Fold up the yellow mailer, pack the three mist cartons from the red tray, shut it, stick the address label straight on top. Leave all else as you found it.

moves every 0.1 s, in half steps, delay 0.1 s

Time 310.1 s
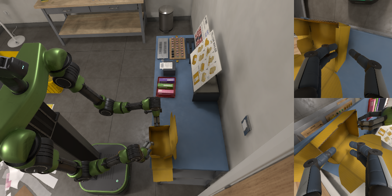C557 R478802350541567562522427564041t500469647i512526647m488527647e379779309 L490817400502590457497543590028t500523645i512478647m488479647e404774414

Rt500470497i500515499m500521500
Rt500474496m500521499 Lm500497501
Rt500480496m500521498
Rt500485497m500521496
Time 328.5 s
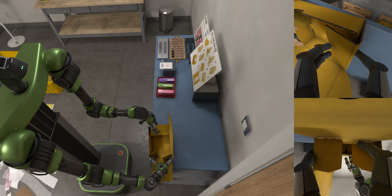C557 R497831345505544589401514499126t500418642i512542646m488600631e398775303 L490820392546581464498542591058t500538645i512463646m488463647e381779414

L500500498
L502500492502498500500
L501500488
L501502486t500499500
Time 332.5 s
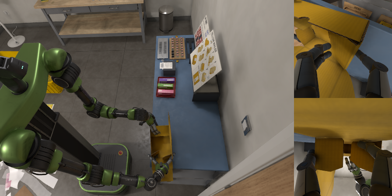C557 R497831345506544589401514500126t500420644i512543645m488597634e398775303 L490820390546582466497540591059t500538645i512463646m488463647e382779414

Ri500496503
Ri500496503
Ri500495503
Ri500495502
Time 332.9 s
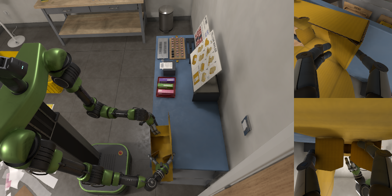C557 R497831345505545589401514499126t500421644i512543647m488597634e398774303 L490820390546582466497540591059t500539645i512463646m488463647e382779414

Rt500498499i500495501m500501500
Rt500497498i500495499
Rt500496498i500496498
Rt500499500i500497498
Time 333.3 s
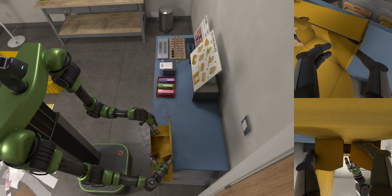C557 R497831345505545589401513498126t500418643i512542647m488598633e398774303 L490820390546582466497540591059t500539645i512463646m488463647e382779414

Rt500503502i500499499m500502498
Rt500509505i500500501m500504496
Lt500495500
hold
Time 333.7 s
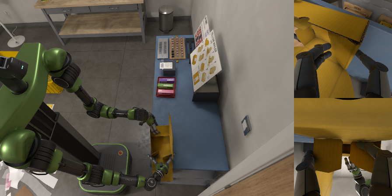C557 R497831345505544589401514499126t500416641i512542645m488599632e398775303 L490820390546582465497540591059t500538645i512463646m488463647e382779414

Ri500501503m500499501
Ri500498503m500501499
Ri500496503m500502498
Ri500496503m500503497
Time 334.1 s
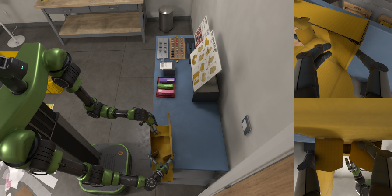C557 R497831345506544589401514499126t500418643i512543646m488599632e398775303 L490820390546582466497540591059t500539646i512463646m488463647e382779414

Ri500496503m500505495
Rm500506494
Ri500500499m500500499
Ri500501497m500497502 Lt500494499
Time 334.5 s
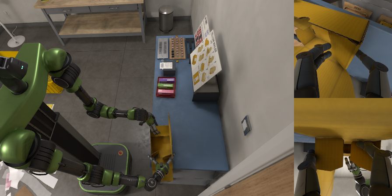C557 R497830345505545589401514499126t500419643i512542648m488600631e398774303 L490820390546582466497540591059t500539646i512463646m488463647e382779414

Rm500498502
Ri500501498m500501499
Ri500501500
Ri500499502
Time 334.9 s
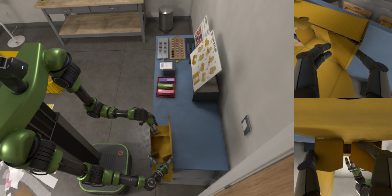C557 R497831345506544590401514500126t500418643i512543644m488599632e398775303 L490820390546582466497540591058t500538645i512463646m488463647e382779414

Ri500496504
hold
Ri500500502m500499501
Rm500501499 Lt500494500
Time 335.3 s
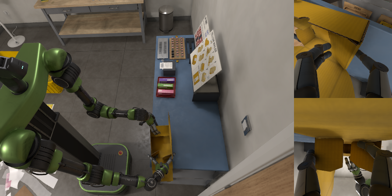C557 R497831345506544590401514499126t500418643i512542646m488599632e398775303 L490820390546582466497540591059t500539645i512463646m488463647e382779414

hold
Ri500500502
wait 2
R492518506497502493500
R493518504497506493500
R491518504497508493500
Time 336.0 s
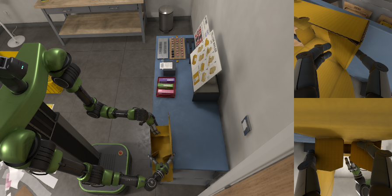C557 R497831345506544589401514499126t500419643i512543647m488599632e398775303 L490820390546582466497540591059t500539645i512463646m488463647e382779414

R491518504497508493500
R493518504497506493500i500499500
Rt500504502i500501500
Rt500505502
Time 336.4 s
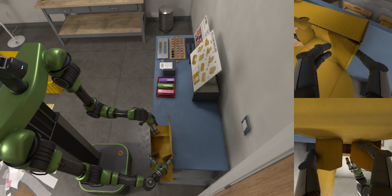C557 R497831345509544589401514503126t500421644i512542646m488599632e396775303 L490820390546582465497540591059t500539645i512463646m488463647e382779414

hold
Ri500500502
hold
R493516504497504495500
R491516504497508495500
R491516504497510495500
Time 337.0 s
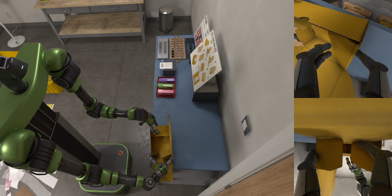C557 R497831345509544589401514504126t500422645i512543646m488600632e395775303 L490820390546582466497540591059t500538646i512463646m488463647e382779414

R491516502497512493500
R493516503497512493500
Ri500500501
Ri500501501
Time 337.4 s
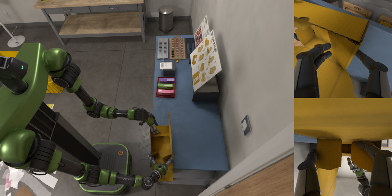C557 R497831344514545588401514509126t500423645i512542646m488600632e392776304 L490820390546582466497540591059t500539646i512463646m488463647e382779414

hold
Ri500502501
Ri500502502
hold
R494518507496502499500
R496520507496502501500
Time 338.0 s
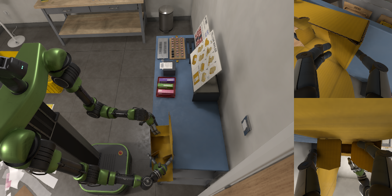C557 R497831344515544588401514510126t500423645i512542646m488600632e391777304 L490820390546582466497540591059t500539646i512463646m488463647e382779414

R496520507496502501500
hold
hold
hold
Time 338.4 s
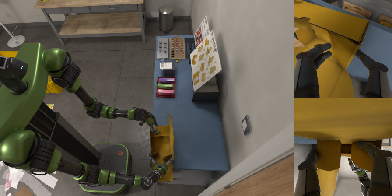C557 R497831344514545588401511511126t500423645i512542646m488600631e392777304 L490820390546582466497540591059t500539646i512463646m488463647e382779414

L497500497502516500500
L494502499504532499500
L490502500506544499500
L487502501507548497500
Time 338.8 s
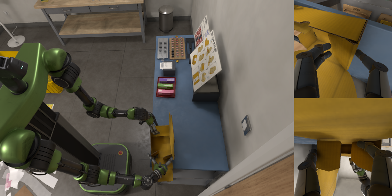C557 R497831344514545588401511511126t500423645i512542646m488600631e392777304 L489820390543582462506539592059t500539646i512463646m488463647e382779414

L487504501509546498500
L487504501509544496500
L489504502509538498500
L491504502507532497500
